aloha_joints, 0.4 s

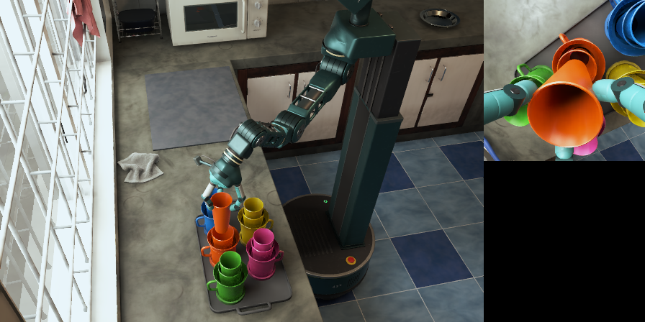R joints -45 76 51 -15 -80 -164, 581 446 296, 14 7 -99, -90 -41 -16, 57, tips 0 -36 152, 32 19 152, -32 18 152. Torso joints 598. Base. Camera 719 1382 1375, -15 -71 -69, -98 19 1
[-0.780, 1.329, 0.894, -0.263, -1.400, -2.857, 0.39, 0.000, -0.036, 0.152, 0.032, 0.019, 0.152, -0.032, 0.018, 0.152, 0.598, 0.000, 0.000, 0.000]

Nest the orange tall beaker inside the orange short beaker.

[-0.783, 1.211, 0.941, -0.268, -1.347, -2.840, 0.29, 0.000, -0.029, 0.150, 0.022, 0.012, 0.149, -0.022, 0.012, 0.149, 0.598, 0.000, 0.000, -0.001]
